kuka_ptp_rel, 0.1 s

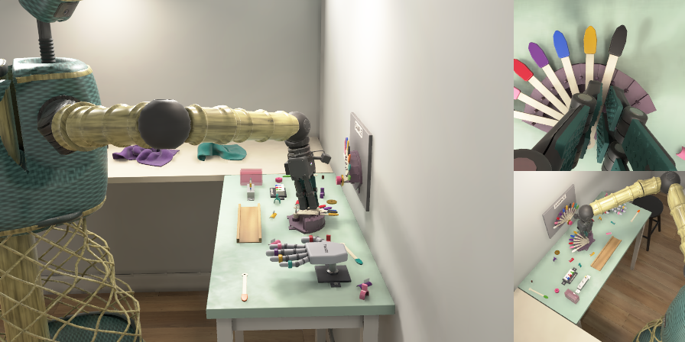R joints 123 70 49 106 -93 -75 78, 704 -516 70, 13 -13 -98, -69 -72 0, 8. Torso joints 555. Camera -6 -1924 677, 35 89 -31, 93 -37 -2

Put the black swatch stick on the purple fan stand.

PTP_REL {A1 0.32, A2 0.30, A3 -0.33, A4 1.17, A5 -2.23, A6 0.20, A7 1.40}
GRIP(5.3)
